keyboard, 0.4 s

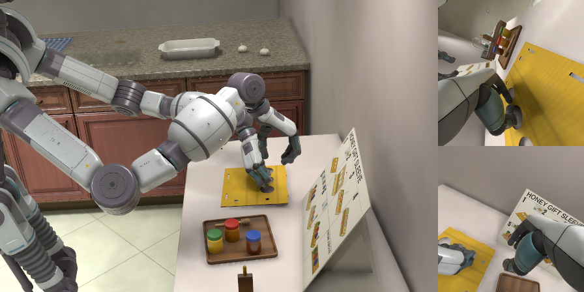R 118 753 1398, -16 98 12, 98 17 -7, 37, tips 22 29 153, 30 87 154, 6 87 154. L 108 942 1542, 54 83 -12, 11 7 99, 0, tips 24 -42 133, 27 -69 136, 9 -54 88. Camera 1815, -3 45 89, 100 7 0

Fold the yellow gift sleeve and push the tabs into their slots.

L> a10 r39 w1 k1 l15 thumb 0 -4 -1 index 0 3 -2 middle 0 0 -2
